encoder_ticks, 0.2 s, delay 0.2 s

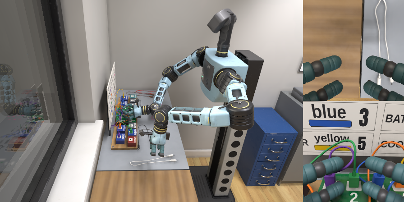R joints 52 20 -99 77 -38 -68 -155, 622 -69 83, 99 0 -11, 0 -100 3, 24, tips 19 -19 109, 19 21 109, -19 19 110, -19 -19 109. L joints 107 81 -121 112 -97 70 -58, 435 380 135, 12 0 -99, 0 -100 0, 27, tips 19 22 109, 19 -21 109, -19 -22 109, -19 21 109. Torso joints 738. Base. Camera 524 1173 854, -7 -87 -48, -100 6 4
2640,2278,923,2922,1615,1279,285,24,19,-19,109,19,21,109,-19,19,110,-19,-19,109,3266,2972,669,3321,946,2841,1384,27,19,22,109,19,-21,109,-19,-22,109,-19,21,109,738,0,0,2048

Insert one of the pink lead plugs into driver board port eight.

2638,2429,885,3213,1602,1209,228,20,19,-19,109,19,19,109,-19,18,109,-19,-18,109,3265,2972,669,3321,945,2840,1385,27,19,22,109,19,-21,109,-19,-22,109,-19,21,109,739,0,0,2048
